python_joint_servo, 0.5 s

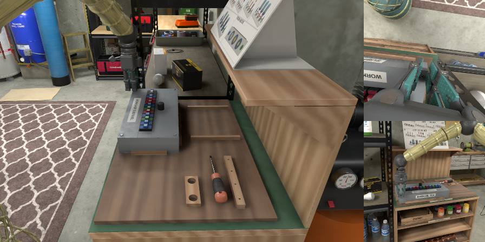R joints 123 -12 43 76 -37 -57 91, 758 244 97, 0 0 -100, 56 83 0, 18. Torso joints 644. Camera 472 -842 558, 38 77 -50, 90 -44 1
arm.servo_j([2.143, -0.201, 0.757, 1.333, -0.639, -1.002, 1.581])
arm.gripper.move(0.018)
torso.move(0.644)

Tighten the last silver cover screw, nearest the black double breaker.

arm.servo_j([2.209, -0.177, 0.792, 1.334, -0.605, -1.072, 1.564])
arm.gripper.move(0.019)
torso.move(0.645)
